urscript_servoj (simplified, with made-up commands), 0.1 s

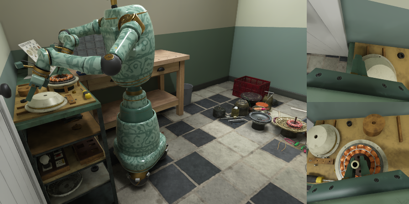R joints 86 31 -93 126 73 -99 -69, 463 -55 944, 54 16 -83, 30 -96 1, 14. L joints 61 43 -54 97 67 -87 -113, 620 254 921, 57 -3 -82, -5 -100 0, 0. Torso joints 310. Base. Camera 502 1223 1237, -43 -80 -42, -87 49 -5
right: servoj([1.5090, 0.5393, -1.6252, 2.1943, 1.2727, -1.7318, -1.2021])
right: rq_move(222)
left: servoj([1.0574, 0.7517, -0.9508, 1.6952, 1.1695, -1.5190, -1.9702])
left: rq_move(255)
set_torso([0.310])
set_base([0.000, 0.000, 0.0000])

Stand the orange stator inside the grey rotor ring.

right: servoj([1.4782, 0.5351, -1.6394, 2.1698, 1.2334, -1.7071, -1.2196])
right: rq_move(254)
left: servoj([1.0586, 0.7500, -0.9507, 1.6910, 1.1701, -1.5178, -1.9731])
set_base([0.000, 0.000, -0.0001])
